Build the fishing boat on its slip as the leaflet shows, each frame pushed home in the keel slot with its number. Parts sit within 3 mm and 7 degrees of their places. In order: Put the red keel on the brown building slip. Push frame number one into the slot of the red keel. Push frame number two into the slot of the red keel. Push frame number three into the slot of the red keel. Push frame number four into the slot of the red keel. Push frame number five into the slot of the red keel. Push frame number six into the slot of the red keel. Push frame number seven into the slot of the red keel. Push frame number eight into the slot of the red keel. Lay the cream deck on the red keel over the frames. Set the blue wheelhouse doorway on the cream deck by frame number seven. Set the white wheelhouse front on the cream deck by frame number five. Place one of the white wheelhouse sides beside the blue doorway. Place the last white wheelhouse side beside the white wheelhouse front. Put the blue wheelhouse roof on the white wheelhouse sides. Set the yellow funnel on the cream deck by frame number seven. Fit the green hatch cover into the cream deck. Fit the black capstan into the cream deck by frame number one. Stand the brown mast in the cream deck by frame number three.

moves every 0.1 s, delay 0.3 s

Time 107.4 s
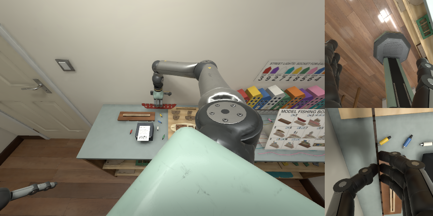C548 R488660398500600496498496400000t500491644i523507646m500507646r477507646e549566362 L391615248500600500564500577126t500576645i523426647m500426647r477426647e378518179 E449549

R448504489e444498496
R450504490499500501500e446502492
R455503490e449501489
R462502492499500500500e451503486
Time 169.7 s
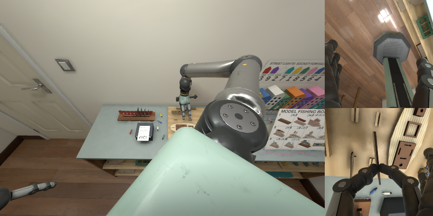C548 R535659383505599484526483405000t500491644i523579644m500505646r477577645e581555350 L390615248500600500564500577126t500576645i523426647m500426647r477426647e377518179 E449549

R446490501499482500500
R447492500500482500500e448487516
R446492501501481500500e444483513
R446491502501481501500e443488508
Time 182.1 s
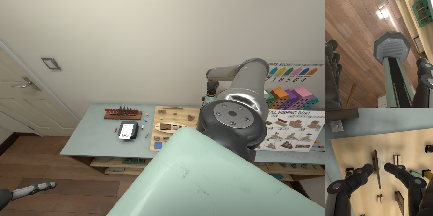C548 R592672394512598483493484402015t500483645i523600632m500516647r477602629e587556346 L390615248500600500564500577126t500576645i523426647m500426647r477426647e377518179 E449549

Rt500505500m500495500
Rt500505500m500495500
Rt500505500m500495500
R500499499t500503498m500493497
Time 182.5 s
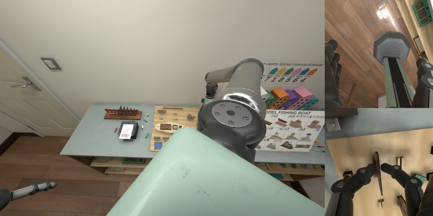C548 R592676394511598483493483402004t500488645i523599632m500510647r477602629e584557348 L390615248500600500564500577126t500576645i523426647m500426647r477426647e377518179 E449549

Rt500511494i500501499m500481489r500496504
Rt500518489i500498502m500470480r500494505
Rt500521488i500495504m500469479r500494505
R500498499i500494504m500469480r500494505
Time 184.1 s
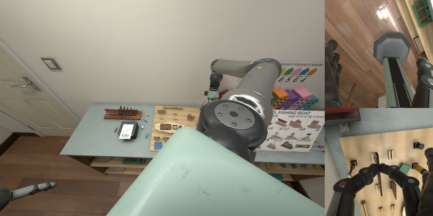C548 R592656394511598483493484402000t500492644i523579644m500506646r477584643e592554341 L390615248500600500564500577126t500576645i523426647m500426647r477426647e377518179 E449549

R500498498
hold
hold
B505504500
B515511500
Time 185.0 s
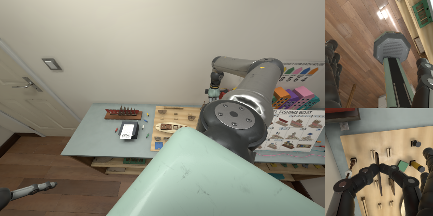C548 R591654394511598483493484402000t500492644i523578645m500506646r477582644e591553340 L389615248500600500564500577126t500576645i523426647m500426647r477426647e374518179 E449549

B550536501
B550536500
R503499498 B547534500
B542531500
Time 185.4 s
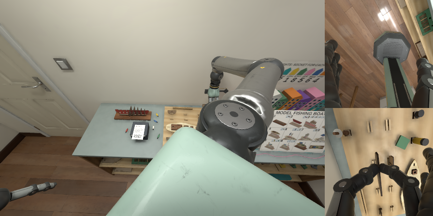C548 R592653394511598483493484402000t500492644i523578645m500506646r477582644e593553340 L390616247501600500564500577126t500576645i523426647m500426647r477426647e377518179 E449549

B535526501
B527520501
B517512500
hold
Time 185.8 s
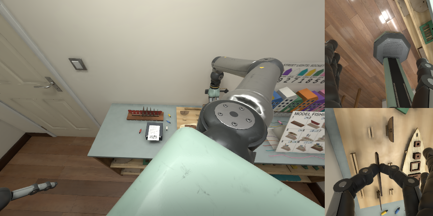C548 R593653394512598483493484402000t500492644i523578645m500506646r477582644e594553340 L391616248501600500564500577126t500576645i523426647m500426647r477426647e378518179 E449549

hold
hold
hold
hold
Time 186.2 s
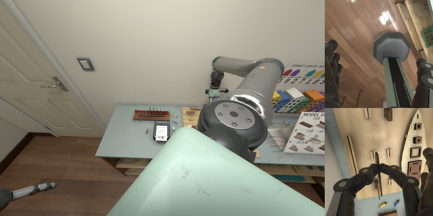C548 R594653394512598483493484402000t500492644i523578645m500506646r477582644e596553340 L391616247501600500564500577126t500576645i523426647m500426647r477426647e379518179 E449549

hold
hold
hold
hold
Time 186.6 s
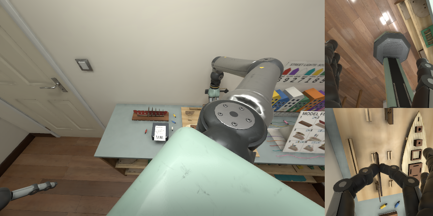C548 R592654394511598483493484402000t500492644i523578645m500506646r477582644e592553340 L390615248500600500564500577126t500576645i523426647m500426647r477426647e376518179 E449549

R501499499
hold
hold
Re498495502
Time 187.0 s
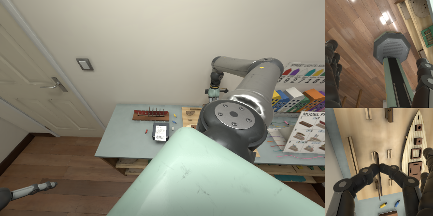C548 R593653394512598483493484402000t500492644i523578645m500506646r477582644e594553340 L390616248501600500564500577126t500576645i523426647m500426647r477426647e377518179 E449549

R499498498 L500500498
R495498498500498500500
R488498499501495500500
R479497499500492500500e496496504
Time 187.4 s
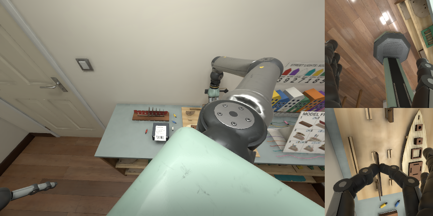C548 R592654394511598483493484402000t500492644i523578645m500506646r477582644e593553340 L390616248500600500564500577126t500576645i523426647m500426647r477426647e377518179 E449549

R471497499500490500500e492495507 Le501499502
R463497499500487500500
R458496499500485500500
R454496499500484500500
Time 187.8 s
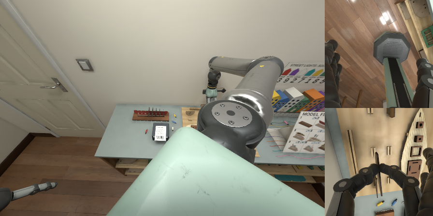C548 R587653394513598484500484401000t500492644i523578645m500506646r477582644e592552341 L390616248500600500564500577126t500576645i523426647m500426647r477426647e377518179 E449549

R454497498500484500500
R467497499500489500500
R482497499500494500500
R490498498500496501500
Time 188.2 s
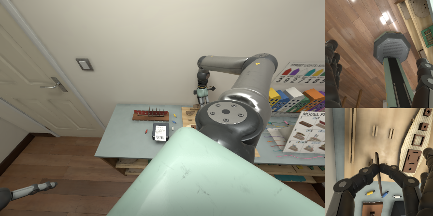C548 R569652394516598487521484404000t500492644i523578645m500506646r477582644e588551345 L390616248500600500564500577126t500576645i523426647m500426647r477426647e377518179 E449549

R490499498500496501500
R490498499500496500500
R489498499500496500500
R489498499500497500500
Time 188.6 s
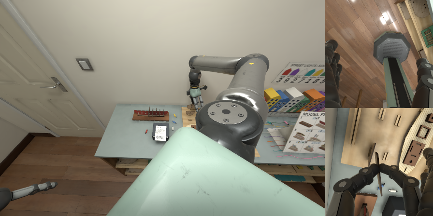C548 R559651394517598489533484407000t500492644i523578645m500506646r477582644e585553347 L390616248500600500564500577126t500576645i523426647m500426647r477426647e378518179 E449549

R490499498500497500500
R490500498500496500500
R491501498501496501500
R490500498500497501500
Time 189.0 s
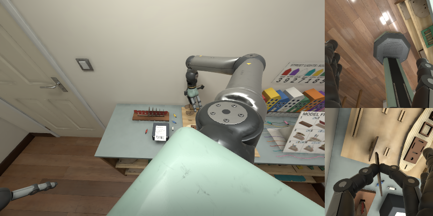C548 R554651394518598490538483409000t500492644i523578645m500506646r477582644e583553349 L390616248500600500564500577126t500576645i523426647m500426647r477426647e377518179 E449549

R490499497499497500500
R491498498500497499500e493502504
R492497499500497500500e495501503
R492497499500497500500e495501503
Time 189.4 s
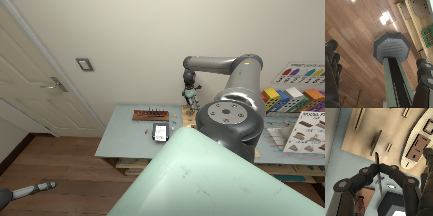C548 R551652394517598491543484411000t500492644i523578645m500506646r477582644e582554350 L390616248500600500564500577126t500576645i523426647m500426647r477426647e377518179 E449549

R493498499500498500500e494500504
R492498499500498500500e494500505
R492498499500497500500e494500505
R492498499501497500500e493494505 Le501500502
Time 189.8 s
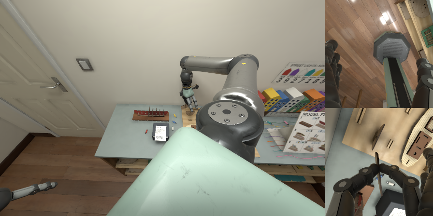C548 R546652394518598491547483413000t500492644i523578645m500506646r477582644e580555351 L390616248500600500564500577126t500576645i523426647m500426647r477426647e377518179 E449549

R493499498500497500500
R491497499500497500500
R491497499501497500500
R492499498500497500500
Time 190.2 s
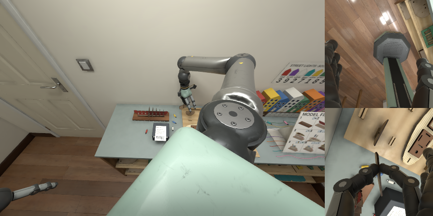C548 R543652394519598492550483415000t500492644i523578645m500506646r477582644e577554352 L390616248500600500564500577126t500576645i523426647m500426647r477426647e377518179 E449549

R480498498500493500500
R461497499500486500500
R448496499500482500500e461489517
R444497499500481500500e456487517
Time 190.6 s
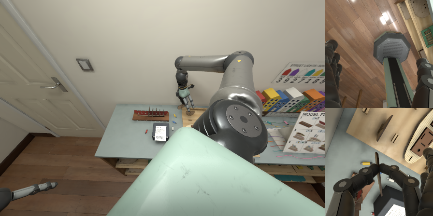C548 R539651394519598493554483418000t500492644i523578645m500506646r477582644e575553354 L390616248500600500564500577126t500576645i523426647m500426647r477426647e378517179 E449549

R446497499501481500500e456489514
R447498498500481500500
R448498498500481501500
R448500498500482501500
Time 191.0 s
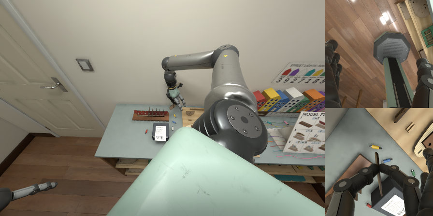C548 R519650394520598497572483433000t500492644i523578645m500506646r477582644e560548360 L390616248500600500564500577126t500576645i523426647m500426647r477426647e378517179 E449549

R448501499500482500500
R450502499500482500500
R453502498500483501500
R456504498501484501500
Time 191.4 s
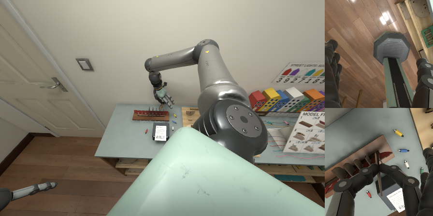C548 R499650394520598503587483453000t500492644i523578645m500506646r477582644e541546365 L391616247500600500564500577126t500576645i523426647m500426647r477426647e378517179 E449549

R462505499501486500500
R469506499500489500500e464501494
R477506500500492501500e474501495
R486505501501494501500e483504496
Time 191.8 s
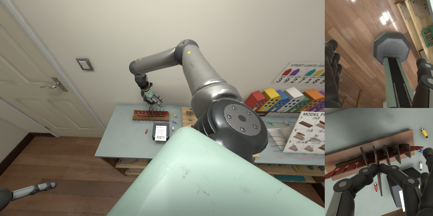C548 R475652394518598508597483480000t500492644i523578645m500506646r477582644e523546364 L391616247500600500564500577126t500576645i523426647m500426647r477426647e378517179 E449549

R494504500e491504498
Re496504499
hold
hold
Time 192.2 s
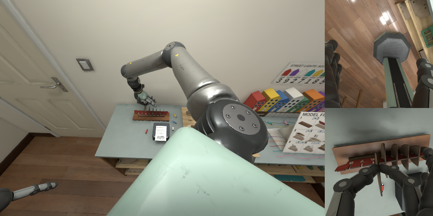C548 R465656395517598511598483494000t500492644i523578645m500506646r477582644e512548363 L391616247500600500564500577126t500576645i523426647m500426647r477426647e378517179 E449549

hold
hold
R500504499
R500509499500499501500
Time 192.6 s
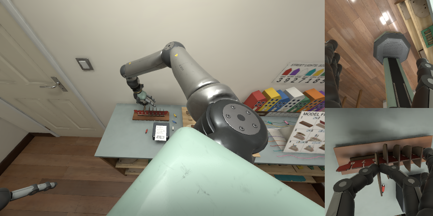C548 R464655395517598511599484494000t500492644i523578645m500506646r477582644e512547363 L391615247500600500564500577126t500576645i523426647m500426647r477426647e378517179 E449549

R501513499
R501514499
R501519498
R501522499500500500500
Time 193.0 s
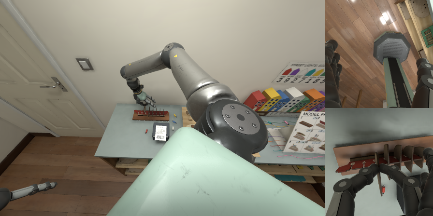C548 R464657395516598511599484495000t500492644i523578645m500506646r477582644e511549363 L391615247501600500564500577126t500576645i523426647m500426647r477426647e378517179 E449549

R501519499
R500514499t500515492m500476486
R501507499t500505498m500491496
Rt500499500m500500501
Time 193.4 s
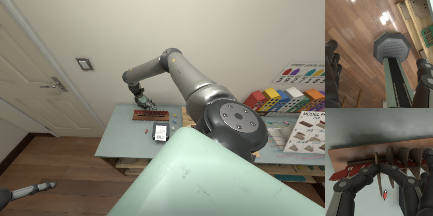C548 R464666395516598511599484495000t500492644i523578645m500506646r477582644e509554362 L391615247500600500564500577126t500576645i523426647m500426647r477426647e378517179 E449549

Rm500501500
R501499499t500499500
Rt500499500m500500499
Rt500497500m500502499
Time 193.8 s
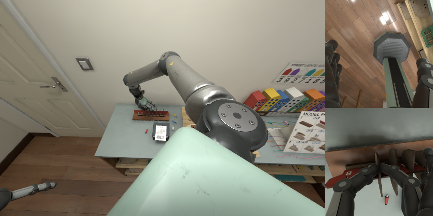C548 R464670395516598511599484495000t500491644i523578645m500507647r477582644e508556362 L391615247500600500564500577126t500576645i523426647m500426647r477426647e378517179 E449549

Rt500494500i500508496m500505499r500507496
Rt500494500i500514492m500506500r500511493
Rt500496500i500514492m500504500r500515490
R501497499t500499501i500513492m500502501r500513490
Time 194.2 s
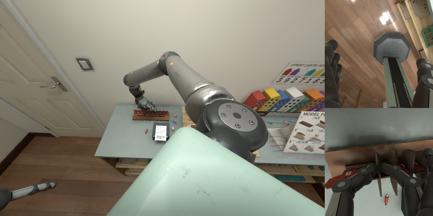C548 R464670395516598511599484495002t500489644i523578645m500509646r477582644e508556362 L391615247501600500564500577126t500576645i523426647m500426647r477426647e378517179 E449549

R501493499i500510493r500509493
R500487499i500509494
R500482499i500507495r500504496
R503480498500502500500t500497500m500503500r500504496
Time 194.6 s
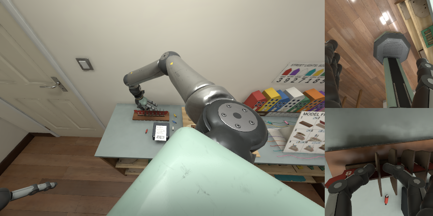C548 R464669395516598511599484495012t500484644i523593637m500514646r477597634e509556362 L391615247500600500564500577126t500576645i523426647m500426647r477426647e378517179 E449549

R509482499499506500500t500496500
R515485499499510500500i500501499m500503500r500502498
R521489499499513501500
R527491500499516501500
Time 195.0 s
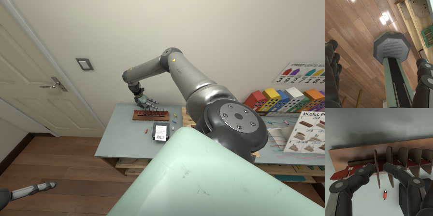C548 R464663395516598511599485494013t500484645i523602630m500515647r477599633e511552363 L391615247501600500564500577126t500576645i523426647m500426647r477426647e378517179 E449549

R531493500499518501500r500503498
R535495500499518501500r500505495
R538497500499518501500r500504496
R540499499498519501500r500503497
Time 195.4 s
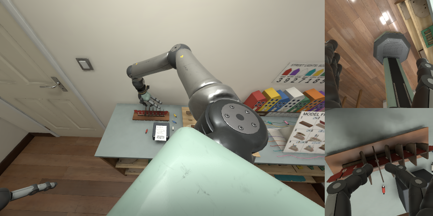C548 R471658395516598507597485479019t500481645i523601630m500518647r477598634e520550364 L391615247501600500564500577126t500576645i523426647m500426647r477426647e378517179 E449549

R542501499498519501500e532500499
R544502499499519501500
R545503500499519501500
R546504499499518501500
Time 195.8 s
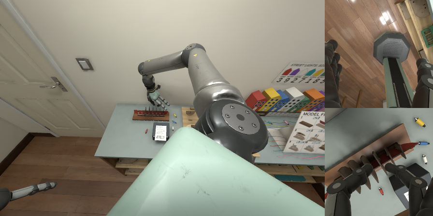C548 R486657395516599501587486453019t500481645i523601630m500518647r477601630e535550365 L391615247501600500564500577126t500576645i523426647m500426647r477426647e378517179 E449549

R546504499499518501500
R546505499499519501500
R546505500498519501500
R544505500499518501500
